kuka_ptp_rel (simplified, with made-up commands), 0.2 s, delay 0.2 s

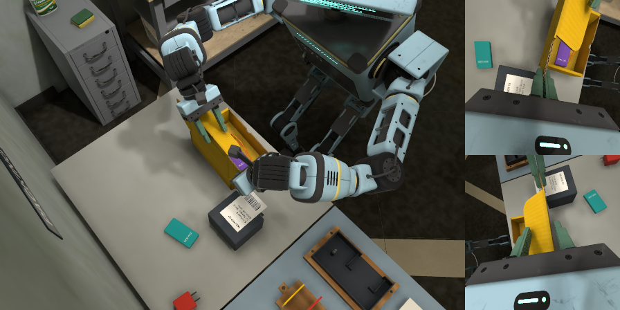R joints 118 14 -59 71 -83 85 -30, 599 18 210, 3 62 -79, 100 -5 0, 46. L joints 116 29 -59 69 -80 96 -47, 620 147 173, -1 -51 -86, -100 -1 2, 2. Torso joints 356. Base. Camera 931 468 1116, -31 -36 -88, -75 66 0

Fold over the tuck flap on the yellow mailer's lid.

R: PTP_REL {A1 -0.05, A2 -0.56, A3 -0.52, A4 -1.21, A5 -0.29, A6 0.28, A7 -1.03}
R: GRIP(30.4)
L: GRIP(0.0)
